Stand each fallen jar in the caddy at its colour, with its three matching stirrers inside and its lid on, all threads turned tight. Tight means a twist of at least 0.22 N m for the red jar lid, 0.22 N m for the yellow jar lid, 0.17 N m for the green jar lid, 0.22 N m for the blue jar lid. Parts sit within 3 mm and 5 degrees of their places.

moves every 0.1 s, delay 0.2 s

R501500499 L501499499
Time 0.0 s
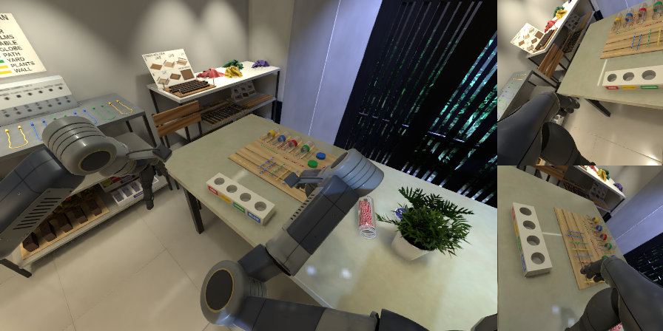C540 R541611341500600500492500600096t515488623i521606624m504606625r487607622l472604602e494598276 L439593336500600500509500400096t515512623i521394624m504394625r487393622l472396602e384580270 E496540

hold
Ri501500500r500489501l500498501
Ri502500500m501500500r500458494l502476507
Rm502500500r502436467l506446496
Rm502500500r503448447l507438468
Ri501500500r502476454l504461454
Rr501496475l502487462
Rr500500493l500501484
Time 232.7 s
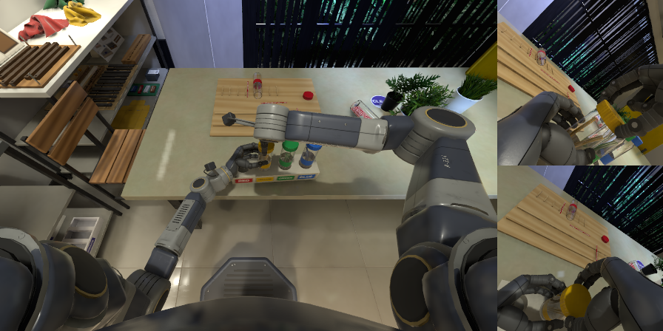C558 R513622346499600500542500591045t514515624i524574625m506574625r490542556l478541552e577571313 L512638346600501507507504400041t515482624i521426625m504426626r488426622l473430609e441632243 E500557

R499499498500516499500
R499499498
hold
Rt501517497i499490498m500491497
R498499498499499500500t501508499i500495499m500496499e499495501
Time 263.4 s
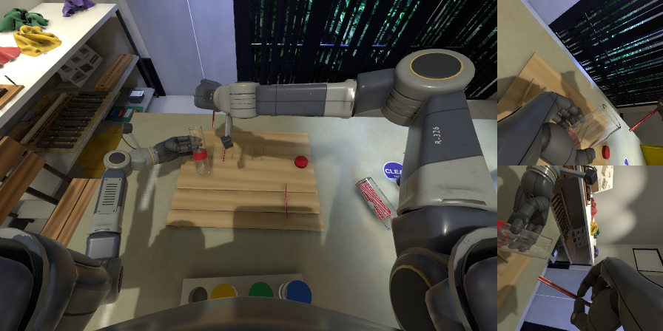C558 R467601372502566575401493509000t517537607i519554609m507545563r490542556l478542551e564546316 L454631352600502506506450414041t515482624i522426625m504426626r488426622l473431609e417625248 E500557

R479505495501499500500
hold
hold
hold
hold
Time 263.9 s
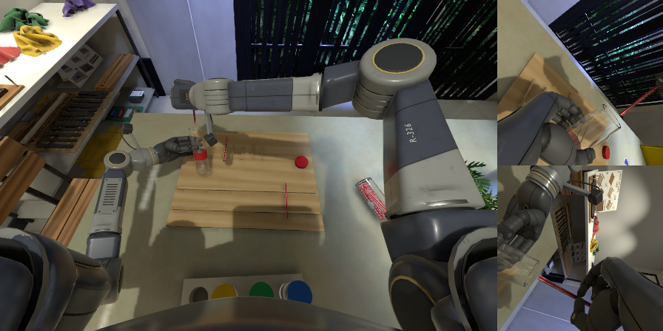C558 R454601371498563578400496501000t517537607i519554609m507545563r490542556l478542551e555547317 L454632352600502506506450414041t515482624i522426625m504426626r488426622l473431609e417625248 E500557

hold
R500516493t501504498i501496498 Ll499500500
R500531487t500499500i500499500
R501531485t500498500i500502500
R502523486t500497500i500503500
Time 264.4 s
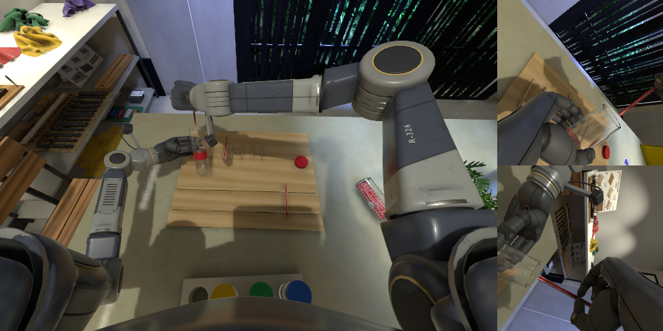C558 R454606369498563578400496500000t517537607i519554609m507545563r490542556l478542551e556553318 L454631352600502506506450414041t515482624i522426625m504426626r488425622l473431609e417625249 E500557

R501513490t500495500i499507500m500500501r500500501l500500501
R501504496t500494501i499509500m500499505r500499502l501498503
R501498499t500497500i499507499m500499506r500498506l500499503
R501495501m500500506r500500505l501498505
Rm500500506r500499503l500499503
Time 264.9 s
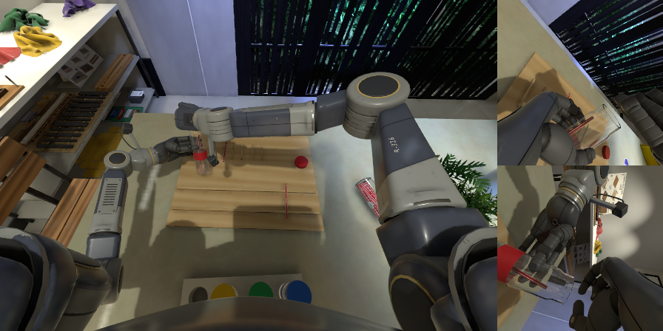C558 R454615365498563578400496501005t517532607i518560609m507545564r490542557l478541552e556560318 L454631352600502506506450414041t515482624i522426625m504426626r488425622l472431609e417625248 E500557

Rm500500505r500500502
Rm500499504r500500502l500500502 Li498521494m500514495r501506498l501501500
Ri500499500m500500502r500500502
Rr500500502l501500502 B500500501
Rr500500502 B500502509
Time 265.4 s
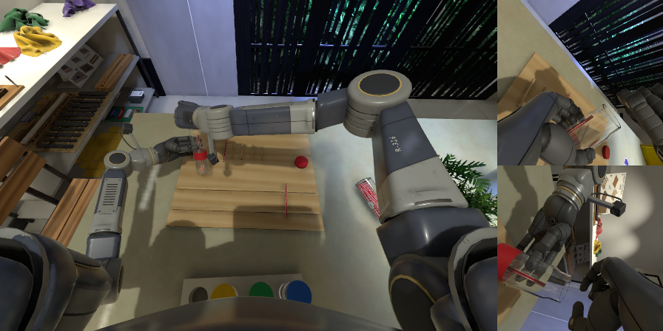C558 R454614365498563578400496500008t517531607i518564608m507543573r490541563l478539557e556559318 L454631352600502506506450414041t515482624i520426625m504426626r488426621l473431609e417625248 E500557

Rr500500502l501500501 B499504523
Rr500499501 B498507539
Rl500500501 B497510552
B497512561
B497513566
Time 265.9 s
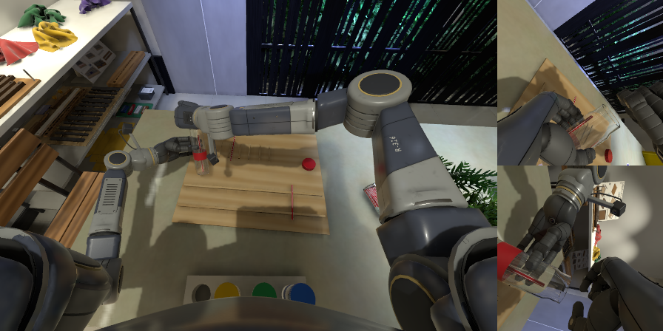C558 R454614365498563578400496500007t517531607i518563608m507544574r490540566l479539559e552559319 L454631352600502506506450414041t516482624i520426625m503426625r488426621l473431609e415625246 E500557

B497513567
B497512563
B497510555
Lt501461487m501513496r500504499l499500500 B498508543
B499505529
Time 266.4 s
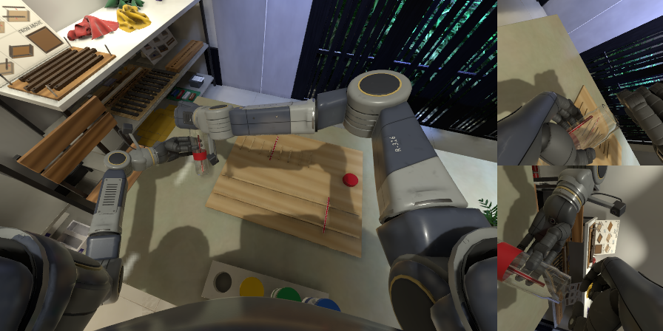C558 R454614365498563578400496500007t517531607i518563608m507544574r490540566l479539560e556559318 L454632352600502506506450414041t516482624i520426625m503426625r488426621l473431609e417625248 E500557

B499502513
hold
hold
hold
hold
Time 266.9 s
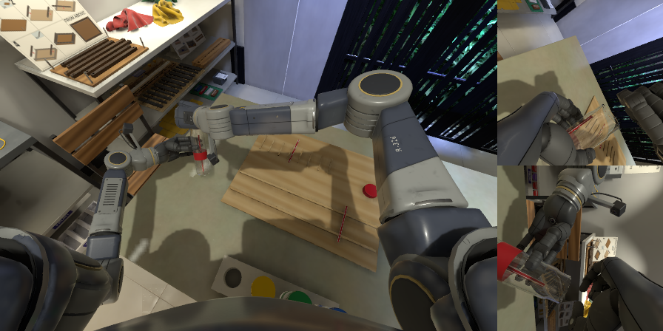C558 R455614366498563578400496501007t517531607i518563608m507544574r490540566l479539560e557559318 L455632352600502506506450414041t515482624i520426625m504426626r488426621l472431609e417625248 E500557

hold
hold
hold
R501491504
R505483508
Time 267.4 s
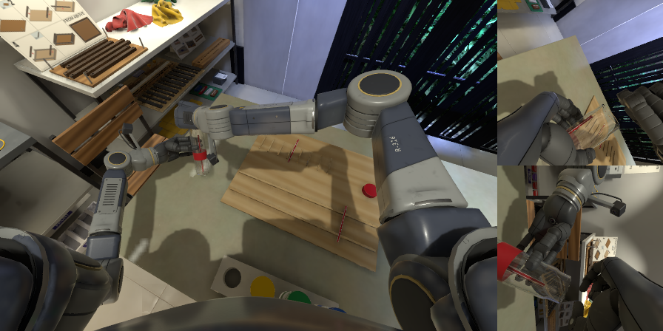C558 R454614365498563578400496500007t517531607i518563608m507544574r490540566l479539560e556559318 L454632352600502506506450414041t515482624i520426625m504426625r488426621l472431609e417625248 E500557

R523484508 Lt500461487i501521495
R544490507498501500500 L503499499
R556498507494503502500e544483491 L512499499
R560507508489505503500 L523499499
R560516508485506503500 L530499499
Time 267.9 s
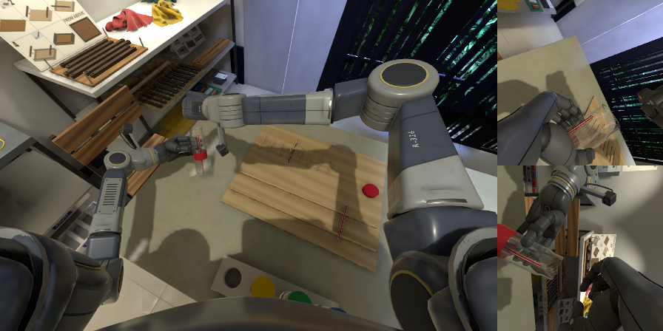C558 R467608370499565576400496502007t517531607i518563608m507544574r490540566l479539560e570551316 L455631353600502506506450414041t515482624i521426625m504426626r488426621l472431609e418626248 E500557

R556520507483507503500 L531499499
R548518506485506502500 L528499499
R540513507488506502500e509483492 L523499499
R536512506489506502500e523516493 L521499498
R541517505486506502500e535541490 L525499499
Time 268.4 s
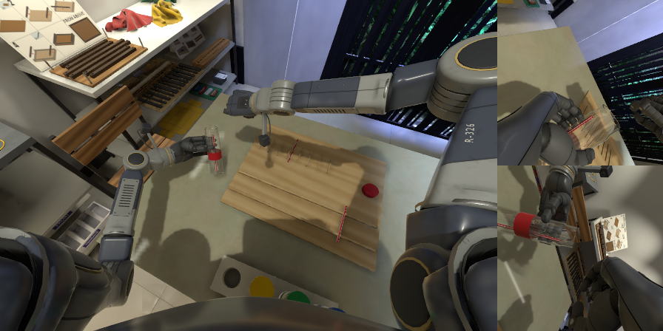C558 R496617374502582557401493514007t517531607i518563608m507544574r490540566l479539560e582539310 L470631353600502505506450414041t514482624i521427625m504426626r488426621l472431609e422628248 E500557

R551520507484507503500e534548487 L531499499
R557522508482507504500e528544485 L532500499
R557522508482507504500e518538488 L530499499
R557522508482507504500e509531492 L525499499
R557523509482507503500e501527496 L521500499500500500500
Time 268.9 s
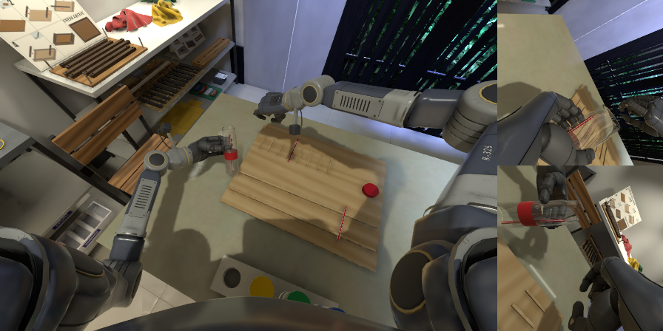C558 R523628378503595530405494529007t517531607i518563608m507544574r490540566l479539560e598560303 L485631353600502505506450414041t514482624i521427625m504426626r488426621l472431609e425629249 E500557

R550527508485507503500e494522502 L518500499
R539534506488506502500 L516500498
R525535504492504501500 L510499499
R510533500
R502522499499500499500 L499499499
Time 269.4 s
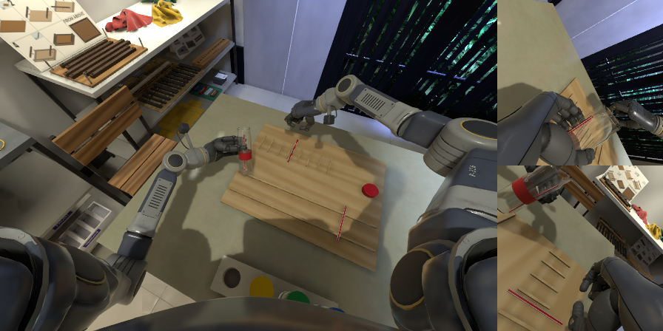C558 R548643382500600503409498541007t517531607i518563608m507544574r490540566l479539560e597571302 L495631353600502505506450414041t514482624i521427625m504426626r488426621l472431609e426629251 E500557

R500508499
hold
hold
hold
hold
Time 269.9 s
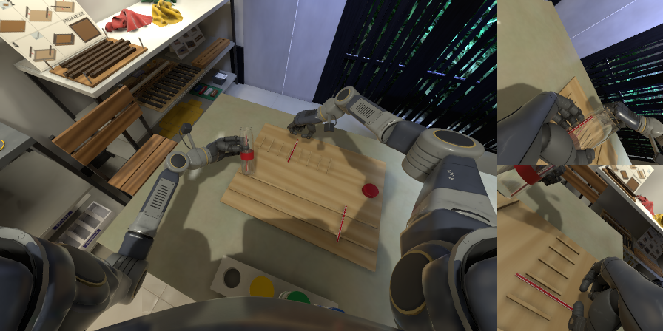C558 R551653382500600500409500542007t517531607i518563608m507544574r490540566l479539560e593578303 L496631353600502505506450414041t514482624i521427625m504426626r488426621l472431609e427629251 E500557

Lt502461486i499521494r500504500l501501500
R498498499 L499499499
hold
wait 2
R500517499
R499534498
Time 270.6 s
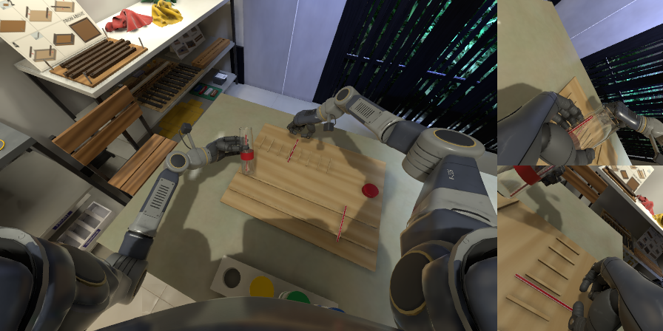C558 R550652382500600500409500542007t517531607i518563608m507544574r490540566l479539560e593578303 L496631353600502505506450414041t515482624i520426625m504426626r488425621l473431609e427629251 E500557

R499534498e482517503
R500524499
R500512499501500499500
hold
R500499498 Lr500505499l499500500
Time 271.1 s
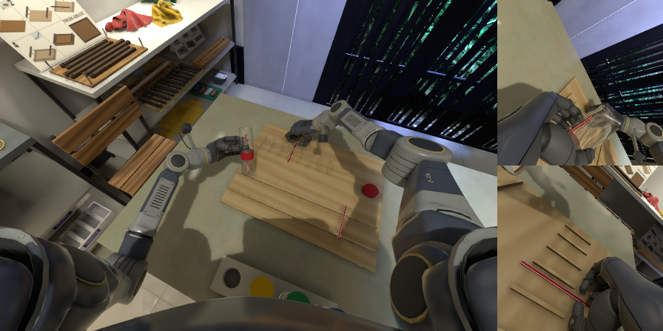C558 R550667382500600499409500542007t517531607i518563608m507544574r490540566l479539560e587585304 L496631353600502505506450414041t515482624i520426625m504426626r488425621l473431609e427629251 E500557

hold
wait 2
R499500499
hold
R500501499
Ri500501501
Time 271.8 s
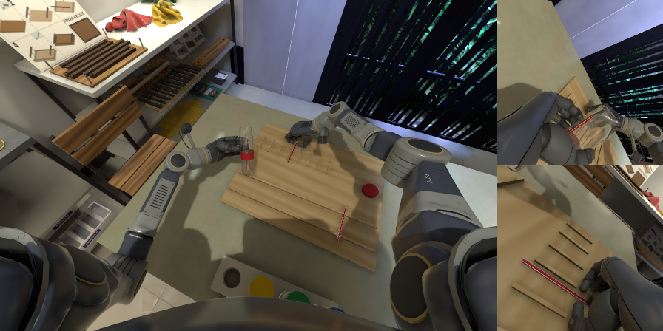C558 R550667382500600500409500542007t517531607i518562607m507544574r490540566l479539560e586586304 L496631353600502505506450414041t515482624i520426625m504426626r487426621l472431609e427629251 E500557

hold
hold
Rt500505500i500496501
hold
Ri500495501
R501501498t500502500i501495500
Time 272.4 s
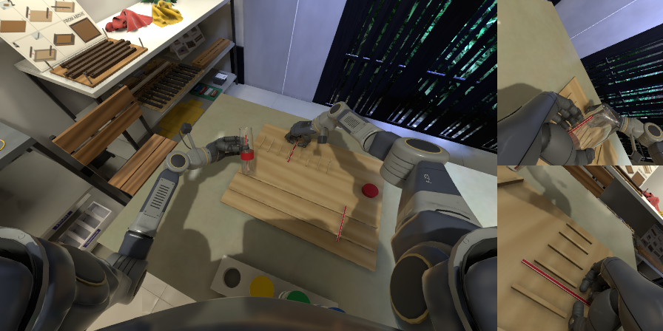C558 R550667382500600500409500542003t517534607i518561608m507544574r490540566l479539560e586586304 L496631353600502505506450414041t515482624i520426625m504426626r487426621l472431609e427629251 E500557

Rt500501500i501495500
R502501497500500500500t500498500i501495500
Rt500496500i500495500
R501501498i500495500
Rt500501499i500499499
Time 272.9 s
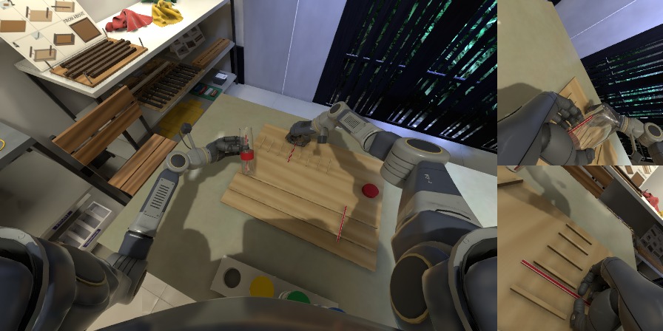C558 R550667382500600500409500542000t517535607i519555608m507544574r490540566l479539560e586586304 L496631353600502505506450414041t515482624i520426625m504426626r487426621l472431609e427629251 E500557

Rt501505498i501498498m500500498r500501498l500500498
R502502498t501506498i501498498m500500497r500500497l501500497
Rt500504499m500500497r500500497
Rm500500497r500500497l501501497
Ri500497499m500500497r500500497
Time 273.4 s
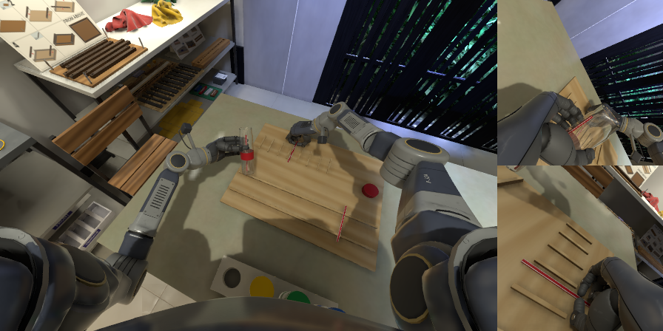C558 R550667382500600500409500542000t518536606i520554607m507544571r490540563l479539557e586586304 L496631353600502505506450414041t515482624i520426625m504426626r487426621l472431609e427629251 E500557

R500502498m500500497l500500498
Rm500500497r500500497l500500498
Rm500500497l500500498
hold
R501501499m500501498r500501499l500501499
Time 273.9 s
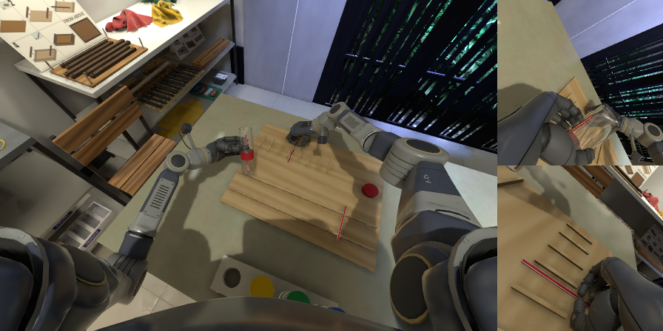C558 R550667382500600500409500542000t518536606i519554607m507544566r490540559l479540553e586586304 L496631353600502505506450414041t515482624i520426625m504426626r487426621l472431609e427629251 E500557

hold
hold
Rr500501499
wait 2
R500494499t501505498i501495498m500500499r499501499l500500499
R500489499t501506497l500501499
R500486499m500500498
R500486498t501507497i501494497r500501499l500501499
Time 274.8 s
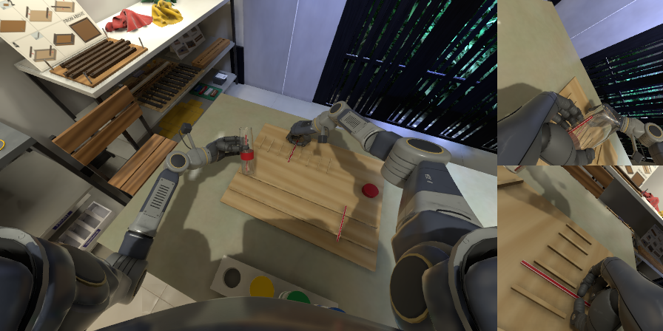C558 R550665382500600500409500542000t518536606i519553607m507545564r490542557l478541552e587585304 L496631353600502505506450414041t515482624i520426625m504426626r487426621l472431609e427629251 E500557

R500485498
R500486498
R500492498
R499497499
hold
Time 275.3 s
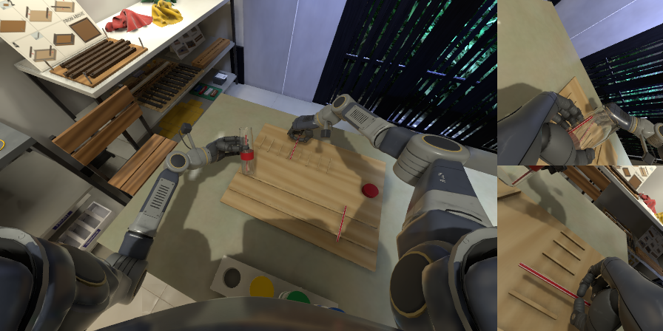C558 R550659382500600500409500542000t518537606i520553608m507545563r490543556l478542551e591582303 L496631353600502505506450414041t515482624i520426625m504426626r487426621l472431609e427629251 E500557

hold
R496475498502499499500e510485499
R491451497506498499500e522469496
R482442496513495497500
R471443493519492496500
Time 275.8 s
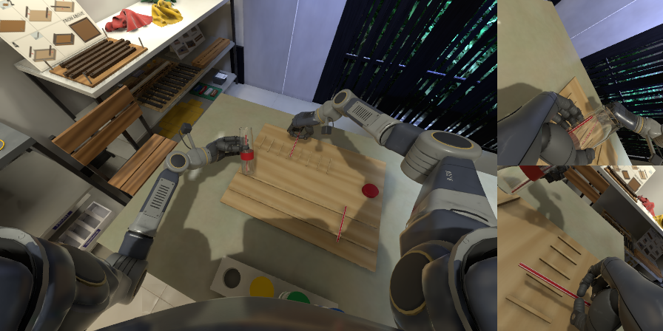C558 R548648382501600504409499541000t518537606i520553608m507545563r490543556l478542551e596574302 L496631353600502505506450414041t515482624i520426625m504426626r487426621l472431609e427629251 E500557

R463444492523490495500
R460446493525489494500e510464494
R460447493526489494500e503460498
R461448493526489495500e497459500
R462450493525489495500e492458501
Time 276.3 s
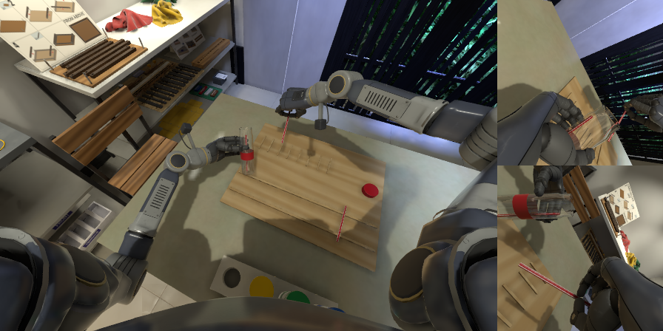C558 R530617381506588547403495522000t518537606i520553608m507545563r490543556l478542551e604554298 L496631353600502505506450414041t515482624i520426625m504426626r487426621l472431609e427629251 E500557

R463453494524489495500e487460502
R461462493520491496500e487480506
R459474492516493496500e489506511
R459484493512495497500e488522516
R462496494507497499500
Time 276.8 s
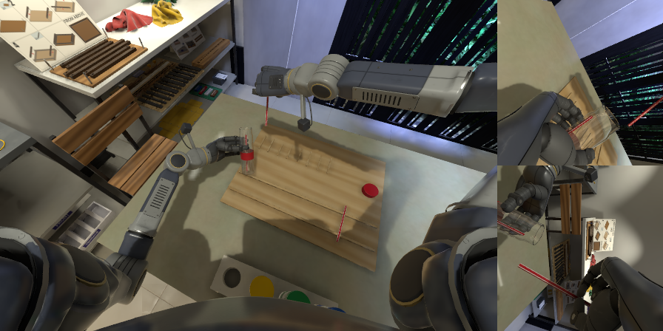C558 R508594378500562579400498502000t518537606i520553608m507545563r490543556l478542551e598540300 L496631353600502505506450414041t515482624i520426625m504426626r487426621l472431609e427629251 E500557

R470503495
R485503497
R497500498
hold
hold
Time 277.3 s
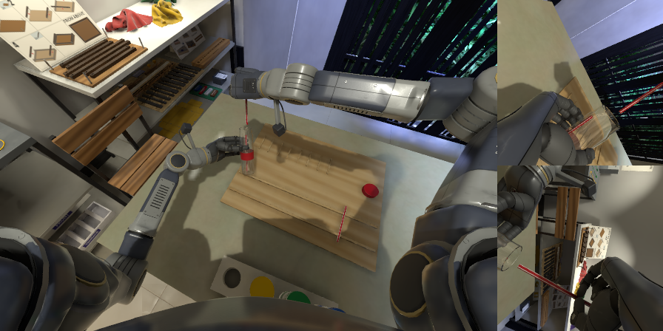C558 R496594376499557582400499499000t518537606i520553608m507545563r490543556l478542551e593549306 L496631353600502505506450414041t515482624i520426625m504426626r487426621l472431609e427629251 E500557

hold
hold
R501500499
hold
Lm501514495l501501500
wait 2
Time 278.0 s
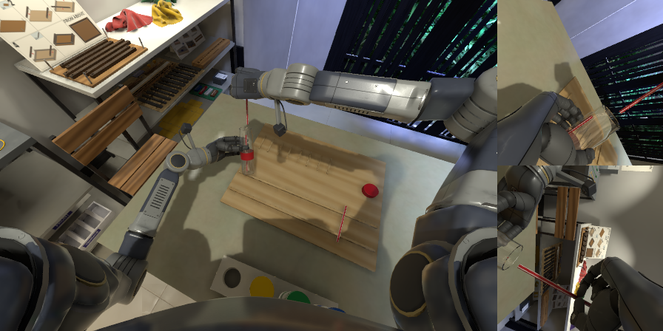C558 R496594376499557582400499499000t518537606i520553608m507545563r490543556l478542551e593549306 L496631353600502505506450414041t515482624i520426625m504426626r487426621l473431609e427629251 E500557

R498524487
R496547475
R498548473
R500537477
R500521486
hold
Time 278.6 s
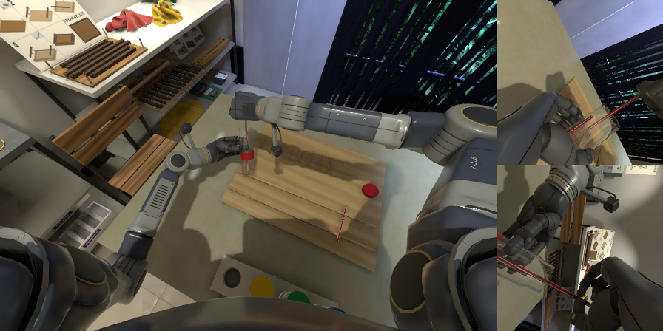C558 R495611367499557582400499499000t518537606i520553608m507545563r490543556l478542551e596573303 L496631353600502505506450414041t515482624i520427625m504426626r487426621l473431609e427629251 E500557

hold
Lt503461486l499500500
hold
Rt501503502i499499503m500499504
Rt501491512i498517516m499498522r500500501l500499500
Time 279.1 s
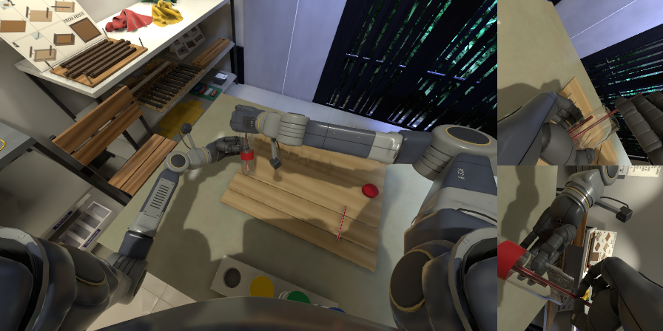C558 R495614365499557582400499499000t518537606i520553608m507545563r490543556l478542551e596575302 L496631353600502505506450414041t515482624i520427625m504426626r487426621l473431609e427629251 E500557

Rt499469519i500539519m498515550r500498503l501498502
Rt498454514i503548511m499547556r500497507l500499503
Rt499461505i505535501m500556540r500499504l501497505
Rt498479498i505516497r500500503l501499506
Rt498492498i503506499m501520501r500500502
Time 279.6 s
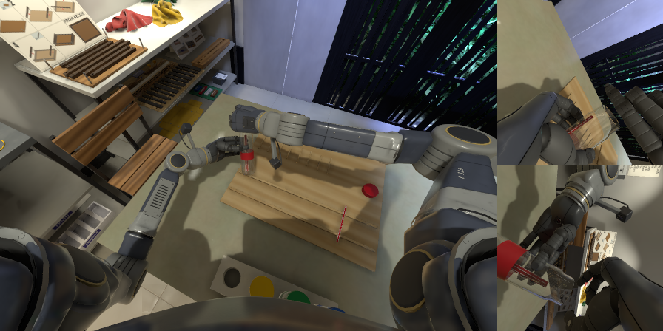C558 R495614365499557582400499499047t517510625i519589627m505556611r490541559l478541553e596575302 L496631353600502505506450414041t515482624i520426625m504426626r487426621l472431609e427629251 E500557

Rm501513499r500500502
Rr500500502l500500502
Rr500500502
Re499505499
Rr500500502e498513497
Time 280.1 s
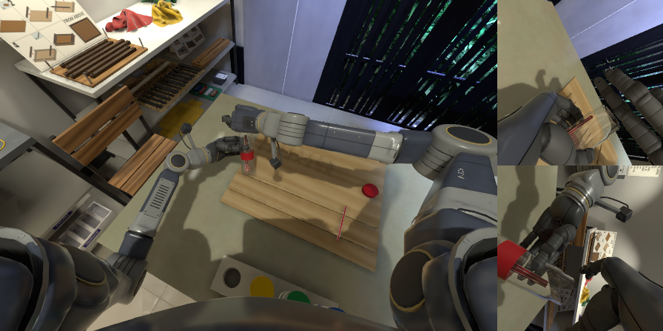C558 R495614365499557582400499499096t515488623i524604625m506605625r490541564l479539559e596574302 L496631353600502505506450414041t515482624i520426625m504426626r487426621l472431609e427629251 E500557

R500499499t500503501i500497501m500496501e499515496
R500492503t500511501i500489500m500487500r500500501e498504500
R503484507t500511501i500489500e500487504
R521484507t500512500i500491499m500489500
R542489502498501500500t500511500i500490500m500488500
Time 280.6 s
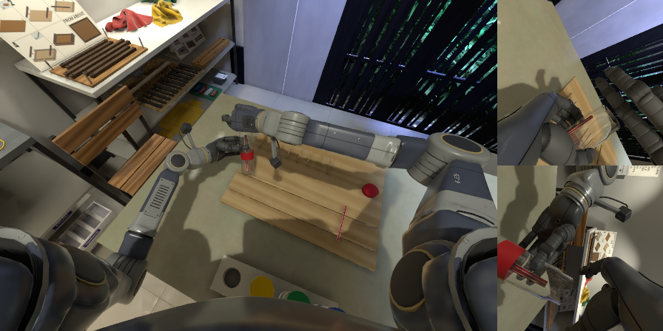C558 R495613366499557582400499499094t515492624i523600626m506602626r490541566l479539560e596579301 L496631353600502505506450414041t515482624i520426625m504426626r487426621l472431609e427629251 E500557

R552498487494503502500t500512500i500488500m500488500
R552506473489505503500t500514500i500488500m500488500 Lt502461486i501521494l501501500
R547513463485506503500t500512500i500489500m500488500 L500499499500500501500
R542517458484507503500t500510500i500488500m500488500 L499499499
R540519456483508504500t500509500i500488500m500488500e524476461
